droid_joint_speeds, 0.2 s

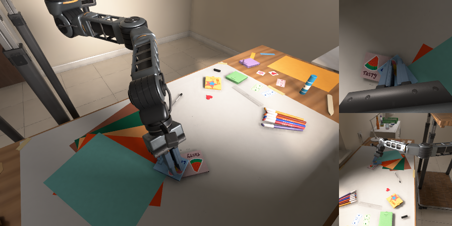R joints 61 93 94 57 102 63 -32, 345 -814 38, 2 -49 -87, -100 -2 -2, 12. Torso joints 89. Camera 216 -990 468, 38 60 -71, 83 -56 -2

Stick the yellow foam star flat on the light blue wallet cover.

[0.00, 0.00, 0.00, 0.00, 0.00, 0.00, 0.00, 0.87, 0.000]
